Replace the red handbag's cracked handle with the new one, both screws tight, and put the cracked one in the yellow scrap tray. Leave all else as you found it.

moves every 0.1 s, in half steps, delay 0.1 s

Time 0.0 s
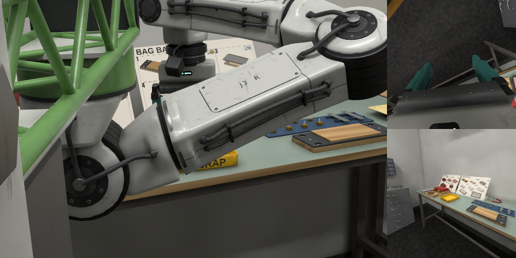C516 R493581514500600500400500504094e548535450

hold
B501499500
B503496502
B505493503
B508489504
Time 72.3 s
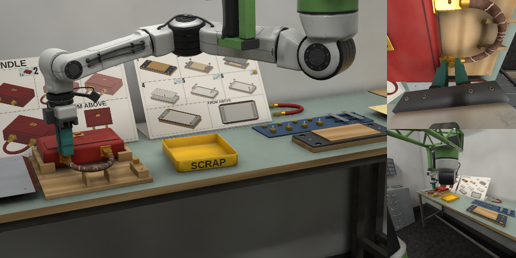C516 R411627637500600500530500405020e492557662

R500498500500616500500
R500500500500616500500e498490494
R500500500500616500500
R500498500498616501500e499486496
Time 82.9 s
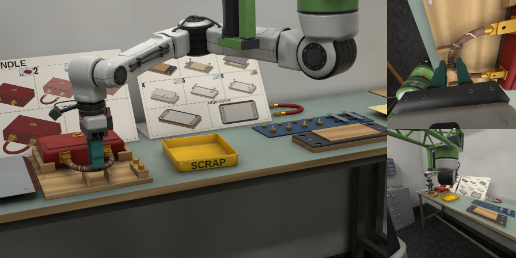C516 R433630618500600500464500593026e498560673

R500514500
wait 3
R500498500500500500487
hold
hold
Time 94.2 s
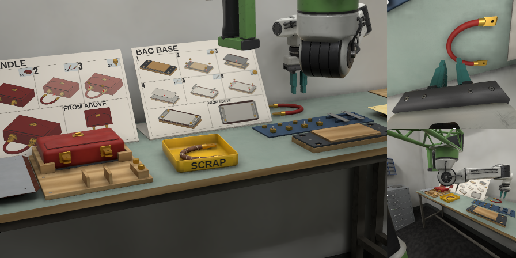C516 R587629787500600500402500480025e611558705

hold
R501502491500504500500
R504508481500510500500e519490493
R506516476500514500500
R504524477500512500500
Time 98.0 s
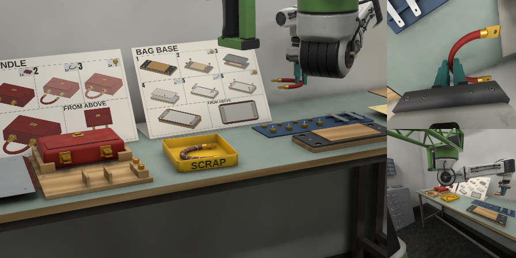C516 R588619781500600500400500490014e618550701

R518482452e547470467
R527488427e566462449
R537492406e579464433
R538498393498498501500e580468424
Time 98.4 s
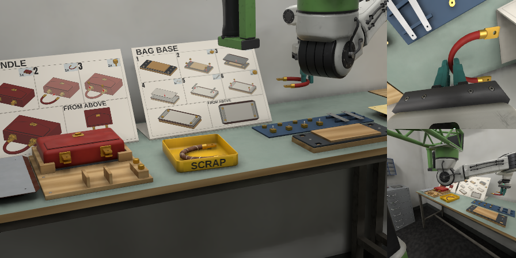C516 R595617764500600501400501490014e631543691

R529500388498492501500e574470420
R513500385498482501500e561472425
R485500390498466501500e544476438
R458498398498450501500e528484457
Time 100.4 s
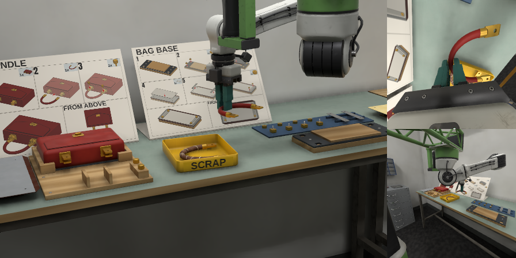C516 R512617691500600500582500443014e595541708

R412498427500420500500e390510519
R415500424500422500500e387512512
R416500421498422501500e388512505
R417498419498422501500
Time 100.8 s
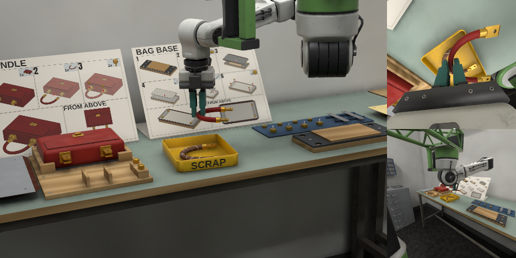C516 R493617675500600500600500499014e570544710

R419498418500422500500
R421500417501422502500e388516481
R421498417501422502500e388508471
R420498415500422500500e389510464
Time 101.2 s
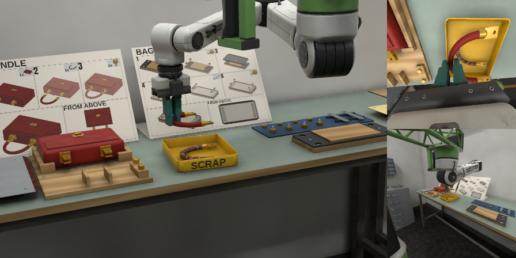C516 R476617657500600500583500555014e545546706

R420500415498422501500e393516458
R421500417498422501500e397516450
R421498417501422502500e400514442
R421498417501422502500e404518436
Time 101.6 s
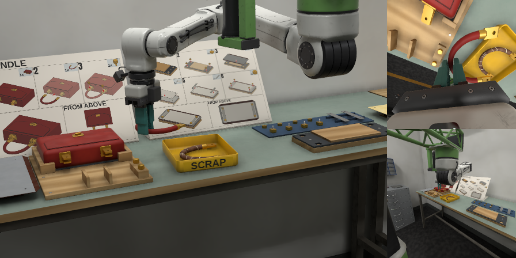C516 R458617638500600500539500592014e522550695

R421498417500422500500e411516432
R422500416500424500500e415518426
R427506423499430503500e427518428
R436516435499438503500e440518433
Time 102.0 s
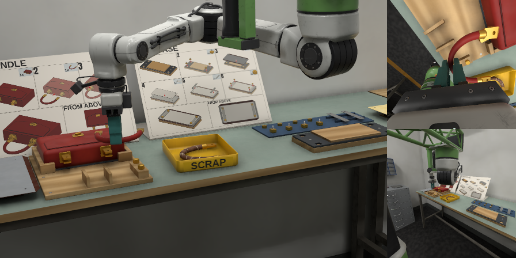C516 R442617621501600500483500599014e504553679

R457534455501456502500
R477550475501476502500
R491552493
R497546499500498500500
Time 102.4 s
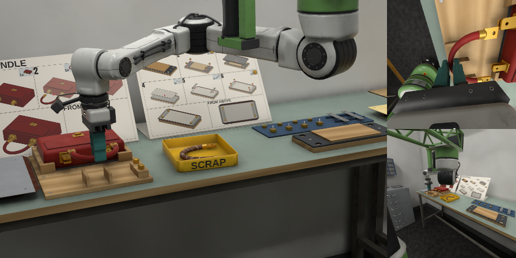C516 R435627614500600500462500593014e498560672

R500532500
R500522500
R501510502
hold
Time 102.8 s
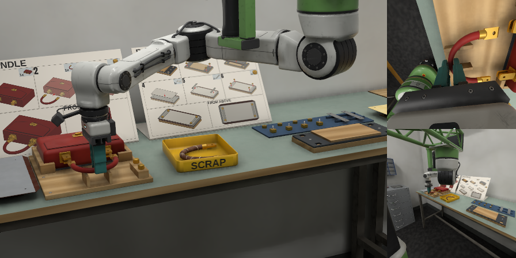C516 R435632614500600500462500593014e498563672

hold
hold
R497500503
R495500508
R494500511
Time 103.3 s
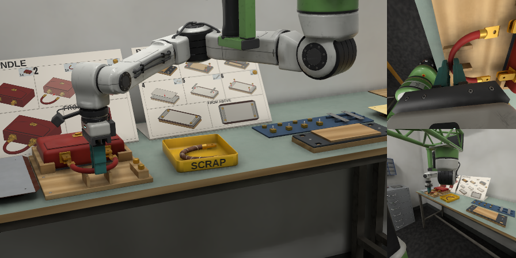C516 R435632615500600500462500593014e498564672

R492500514
R493500516e504496505
R493500516e504496505
R493498516e504496505
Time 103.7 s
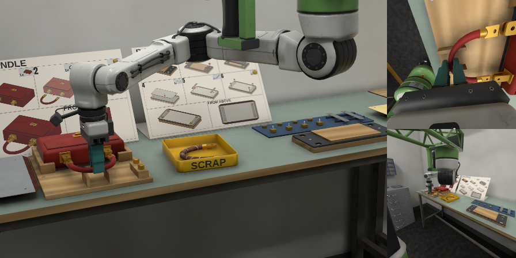C516 R433632618500600500462500593014e498563673

R493498516e504498505
R493498516e504500505
R494500513e503500507
hold
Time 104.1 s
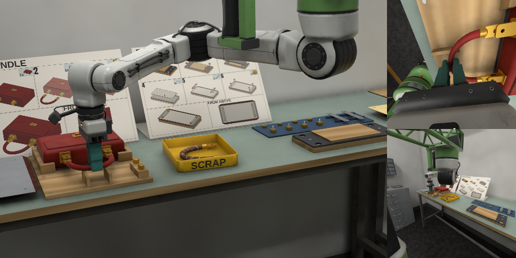C516 R432632621500600500462500593014e499563674

R499498503
hold
hold
R500500500500500500534
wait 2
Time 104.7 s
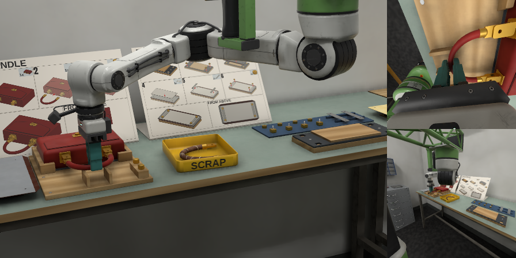C516 R432632622500600500462500593014e499563674

hold
hold
hold
hold
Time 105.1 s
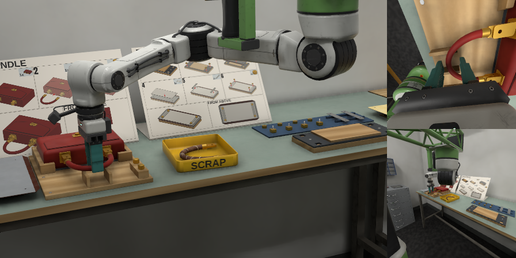C516 R432632622500600500462500593047e499563674

hold
R502498499
R502488499
R503478501500500500474
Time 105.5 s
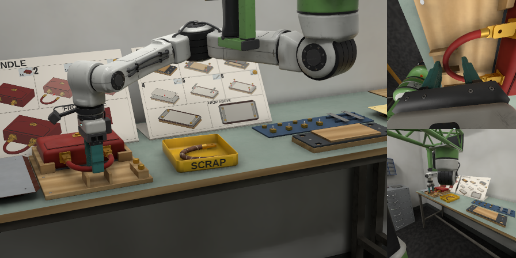C516 R432632621500600500462500593048e499563674

R510468503
R523466504
R547476505e528478532
R572490508500498500500e539482545
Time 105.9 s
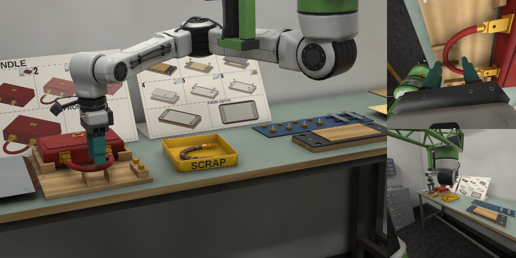C516 R435626622500600500462500593047e502559678

R591498512e549492554
R595502512e553494554
R581508509
R560516507499498498500
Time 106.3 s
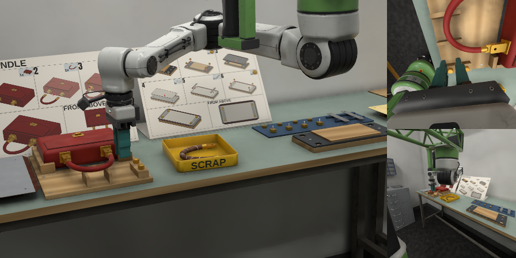C516 R454625625499600500461499592022e513557689

R534528504
R513538501
R504534500
R500524500
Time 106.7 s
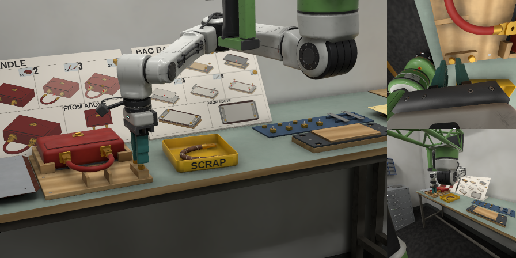C516 R460632625500600500460500592022e515562691

R500512500
R500504500
hold
hold
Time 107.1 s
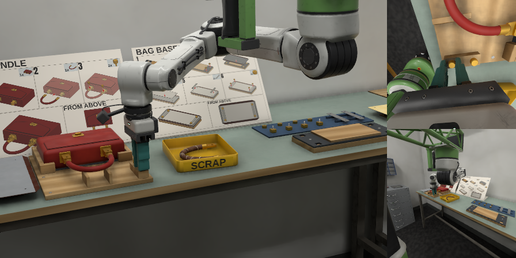C516 R460634626500600500461500592022e515563691

R498500501
R496500501500500500478
hold
hold
hold
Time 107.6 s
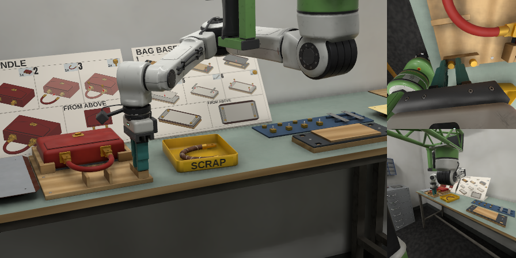C516 R460634626500600500461500592022e515563691

hold
hold
R500496500
R500488500
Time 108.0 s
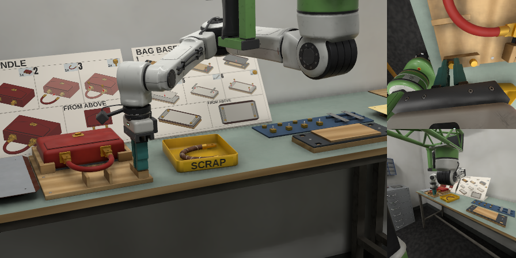C516 R460634626500600500460500592014e515563691

R500474500e499478498
R497454503e502464499
R490438508
R475444525
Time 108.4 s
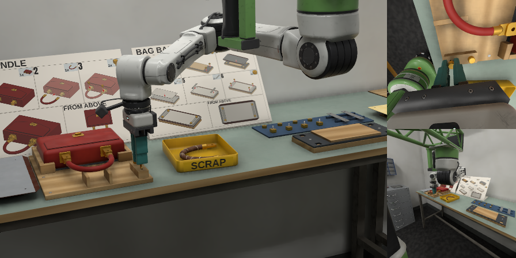C516 R459627626500600500461500592014e515557691

R458460540
R439482558
R427496567e491504493
R428502564e490502491
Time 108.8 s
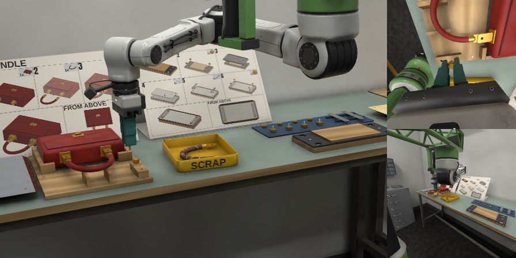C516 R449620636501600500461500592014e514556690

R440502556501498502500e487506490
R457502538e487506490
R475502525e491502493
R489500511
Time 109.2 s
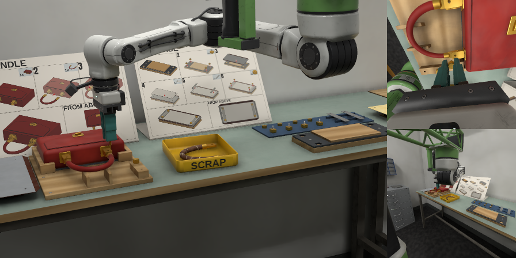C516 R437621647500600500460500592014e512557688

hold
hold
hold
R500506500
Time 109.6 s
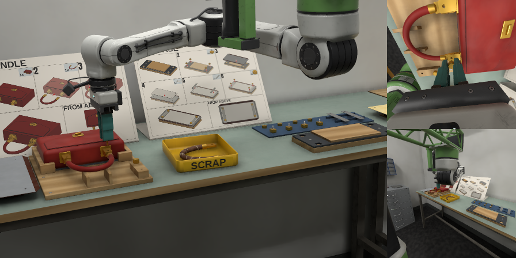C516 R436621647500600500460500592014e512556688

R500512500
R499516498
R499516498
R500518500
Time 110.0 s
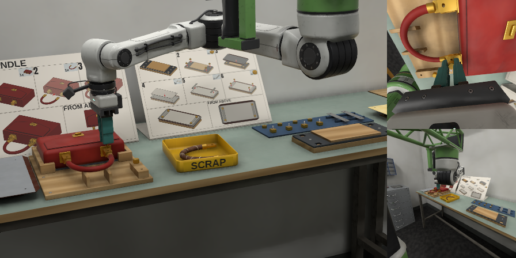C516 R436624647500600500460500592014e512559688

R500516500
R500516500
R500514500
hold
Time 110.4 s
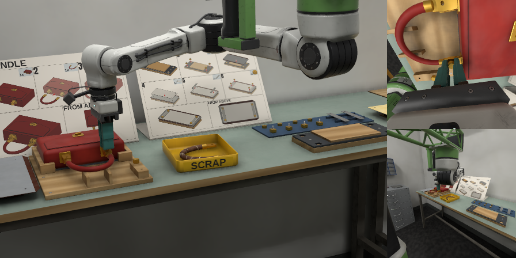C516 R436628647500600500460500592015e512561688

hold
R500502500500548500500e500498500
R500502500500598500500e497494497
R500502500500616500500
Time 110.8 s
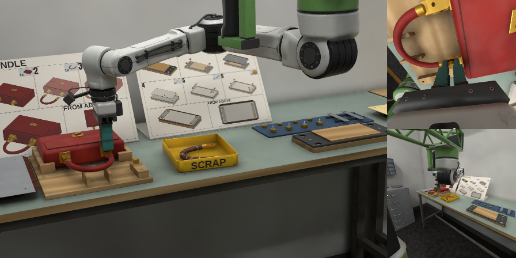C516 R436628647500600500504500600014e511560688

R500502500500616500500e503496501
R500502500500616500500
R500502500500618500500e500496500
R499502498500618500500
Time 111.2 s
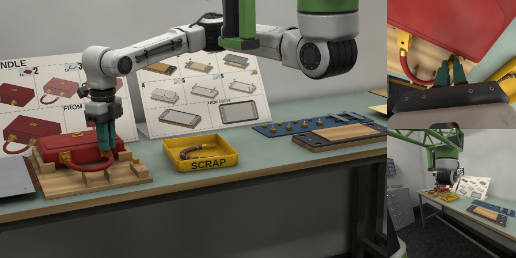C516 R436628647500600500579500561014e511559688

R499502498500616500500e499492498
R499502498500616500500
R499502498500616500500e499492498
R499502498500616500500
